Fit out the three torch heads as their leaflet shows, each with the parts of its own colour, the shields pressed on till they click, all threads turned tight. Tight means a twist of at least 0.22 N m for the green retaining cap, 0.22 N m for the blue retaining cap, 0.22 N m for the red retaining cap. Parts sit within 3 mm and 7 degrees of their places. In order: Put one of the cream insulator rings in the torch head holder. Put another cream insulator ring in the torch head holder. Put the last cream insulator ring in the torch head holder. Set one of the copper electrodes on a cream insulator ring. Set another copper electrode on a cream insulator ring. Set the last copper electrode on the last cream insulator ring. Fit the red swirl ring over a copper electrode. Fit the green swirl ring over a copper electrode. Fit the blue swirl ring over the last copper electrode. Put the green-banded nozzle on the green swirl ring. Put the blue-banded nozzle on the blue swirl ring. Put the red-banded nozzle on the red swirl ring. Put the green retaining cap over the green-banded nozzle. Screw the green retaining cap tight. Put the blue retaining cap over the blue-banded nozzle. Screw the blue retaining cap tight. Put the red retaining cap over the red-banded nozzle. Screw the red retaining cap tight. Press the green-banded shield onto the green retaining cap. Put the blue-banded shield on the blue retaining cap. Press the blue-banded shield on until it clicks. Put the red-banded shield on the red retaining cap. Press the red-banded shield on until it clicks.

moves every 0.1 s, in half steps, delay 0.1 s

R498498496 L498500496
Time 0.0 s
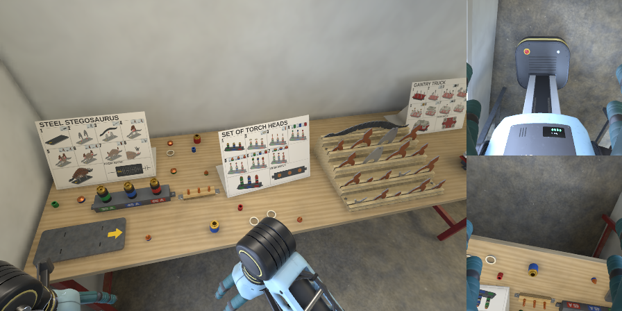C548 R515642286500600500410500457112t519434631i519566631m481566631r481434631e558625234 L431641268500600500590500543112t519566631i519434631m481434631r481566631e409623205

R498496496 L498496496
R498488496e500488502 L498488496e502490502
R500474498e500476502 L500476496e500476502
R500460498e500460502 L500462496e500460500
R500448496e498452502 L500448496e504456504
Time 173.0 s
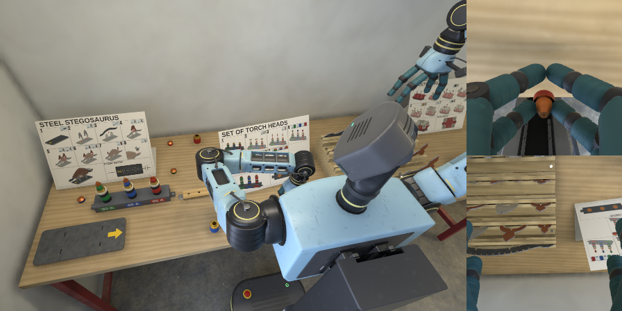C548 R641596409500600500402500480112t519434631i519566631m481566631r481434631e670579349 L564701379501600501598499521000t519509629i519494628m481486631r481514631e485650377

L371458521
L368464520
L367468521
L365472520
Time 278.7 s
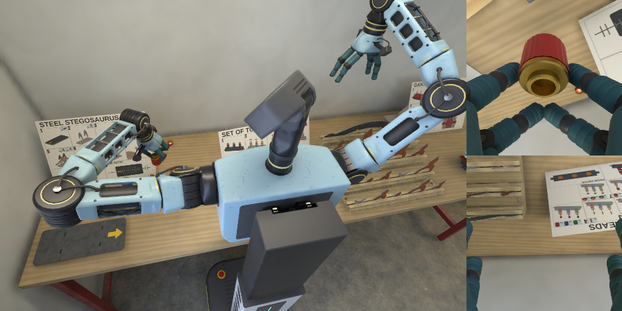C548 R603596435500600500402500480112t519434631i519566631m481566631r481434631e632579374 L434675412509595529405499532031t518523631i519476631m481493626r481507626e413617319

L488528469t500490497i500517495m500499500r500501500
L494516487t500491498i500516496m500498501r500502501
Lr500502501
Lt500490497i500517494m500500501r500501500
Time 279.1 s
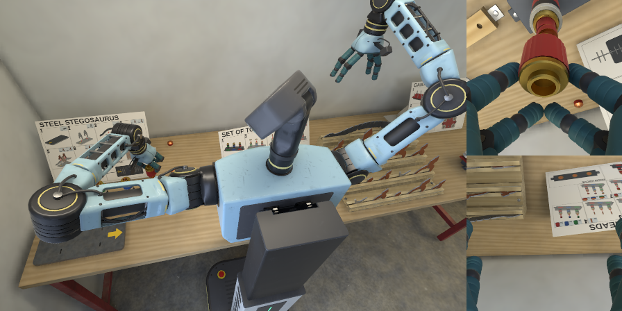C548 R603596435500600500402500480112t519434631i519566631m481566631r481434631e632579374 L430679401509595528405500531031t518523631i519475631m481492627r481508627e418611311

Li500517495
hold
Lt500491498i500515496m500499500
L502498499
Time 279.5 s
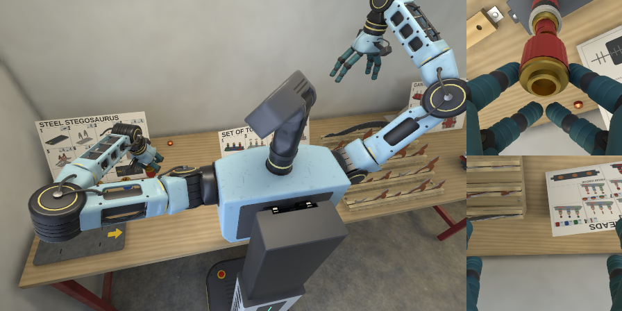C548 R603596435500600500402500480112t519434631i519566631m481566631r481434631e632579374 L430680401509596528405500531031t518523631i519476631m481492628r481509627e418611311

hold
hold
L502500503
L503504508
L501512509
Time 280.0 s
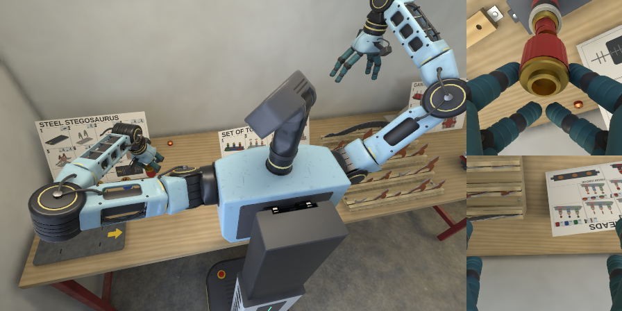C548 R603596435500600500402500480112t519434631i519566631m481566631r481434631e632579374 L430680402509596528405500531032t518523631i519476631m481490628r481509627e418612311

L501522504
L500528500
L501532497
L502532496
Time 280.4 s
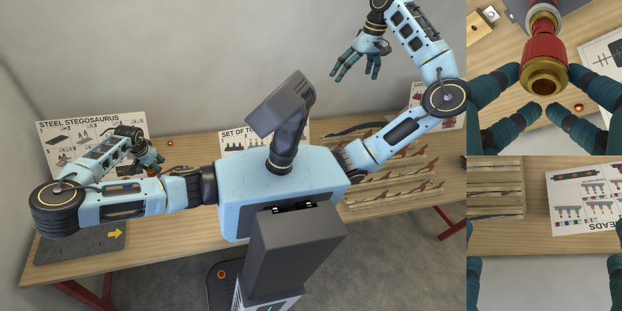C548 R603596435500600500402500480112t519434631i519566631m481566631r481434631e632579374 L430683403509596528405500531032t518523631i519476631m481490628r481509627e416612313

L502532496
L502528499
L502522499
L502516499
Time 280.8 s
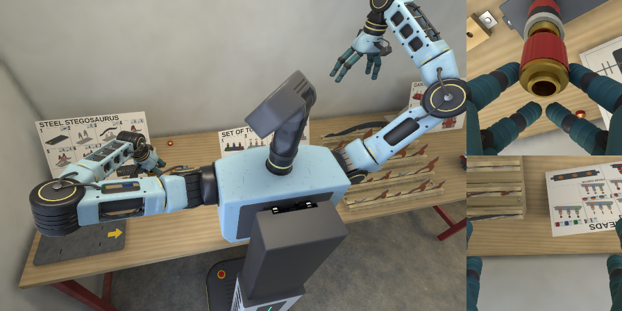C548 R603596435500600500402500480112t519434631i519566631m481566631r481434631e632579374 L430690403509596528405500532032t518524631i519476631m481490628r481509627e415613315

L501512497
L501510497
L502508499
hold
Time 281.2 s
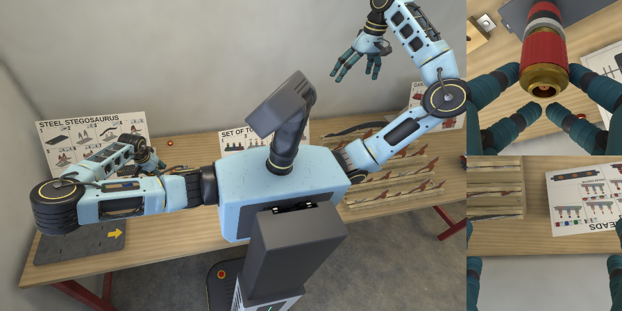C548 R604596435500600500402500480112t519434631i519566631m481566631r481434631e632579374 L430692402509596528405500531032t518523631i519476631m481490628r481509627e415613316

hold
L500504500
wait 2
L502490499e501506494
L502476499
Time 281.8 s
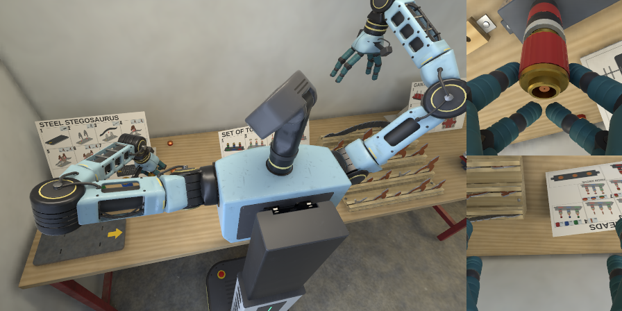C548 R604596434500600500402500480112t519434631i519566631m481566631r481434631e632579374 L430692402509596528405500531031t518523631i519476631m481490628r481509627e415613316

L503468501
L503464498
L503466498
L502466496
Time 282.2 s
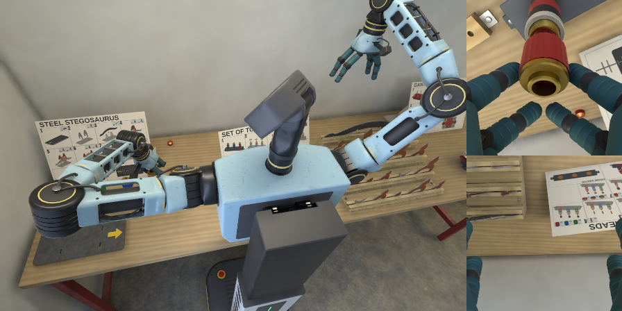C548 R603596435500600500402500480112t519434631i519566631m481566631r481434631e632579374 L430688403509596528405500531032t518523631i519476631m481490628r481509627e415614314

L502466499
L502470499
L502478499
hold
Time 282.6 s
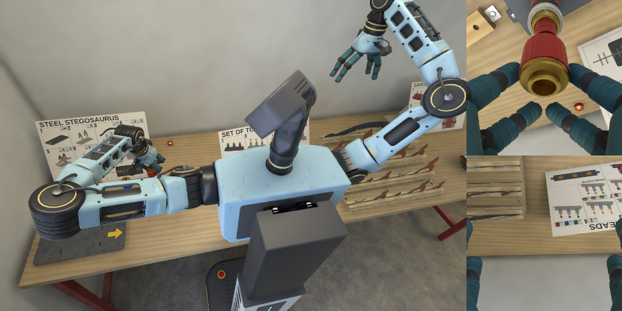C548 R603596435500600500402500480112t519434631i519566631m481566631r481434631e632579374 L430682402509596528405500531032t518523631i519476631m481490628r481509627e416613313

hold
hold
L499502496
L497504492
L499508491
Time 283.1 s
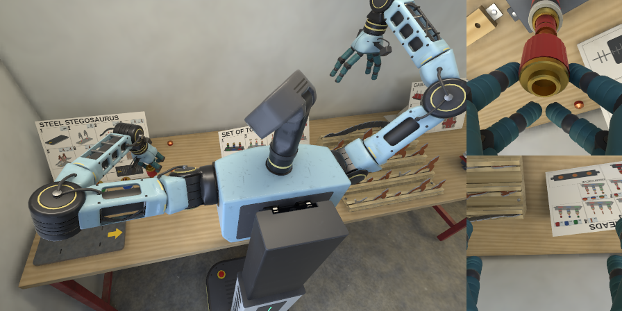C548 R603596435500600500402500480112t519434631i519566631m481566631r481434631e632579374 L431681402509596528405500531032t518523631i519476631m481490628r481509627e417613312

L500514493
L499522496
L501528497
L501532497
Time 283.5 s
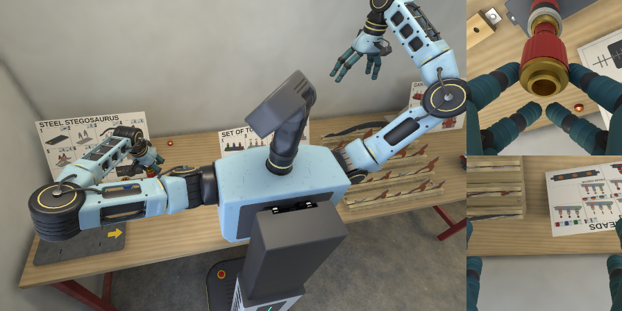C548 R603596435500600500402500480112t519434631i519566631m481566631r481434631e632579374 L430683401509596528405500532032t518523631i519476631m481490628r481509627e417612312

L501532497
L501528497
L503522498
L503516498
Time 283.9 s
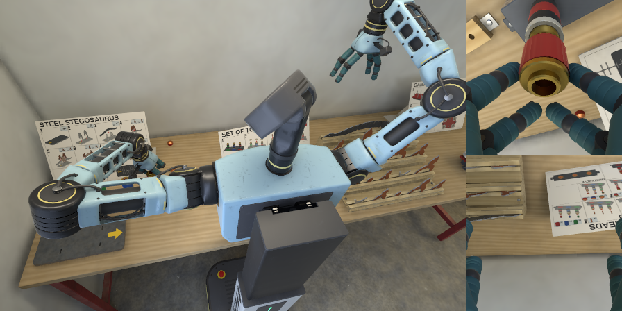C548 R603596435500600500402500480112t519434631i519566631m481566631r481434631e632579374 L430689401509596528405500531032t518523631i519476631m481490628r481509627e416613314

L502512499
L501510497
L501508497
hold
